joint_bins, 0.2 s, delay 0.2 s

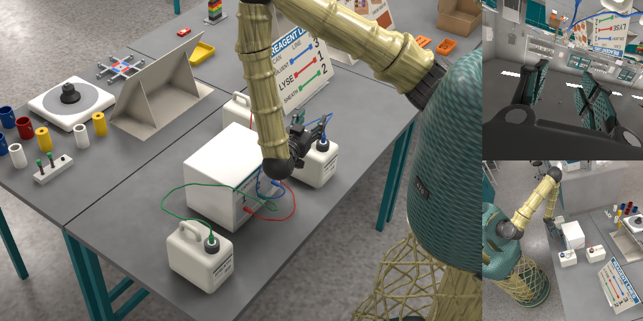R joints 125 22 5 135 -60 -96 19, 307 -433 336, -68 -73 -5, 73 -68 0, 56. Torso joints 813. Base. Camera 849 807 1396, -19 -72 -67, -97 26 0

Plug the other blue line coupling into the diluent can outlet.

128 128 128 128 128 128 128 126 128 128 128 128
